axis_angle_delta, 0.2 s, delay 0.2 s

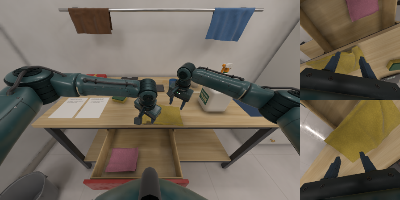R 547 -150 842, 14 1 -99, 57 81 9, 55. L 459 12 832, 28 2 -96, 56 81 18, 55. Base. Head 0 38. Camera 116 0 1213, 79 0 -62, 0 -100 0

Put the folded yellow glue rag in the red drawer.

right position: 3.0 3.5 -1.1; rotation: -0.12 0.32 0.94 15.0
left position: 1.5 -2.9 -0.9; rotation: -0.29 0.18 0.94 14.7
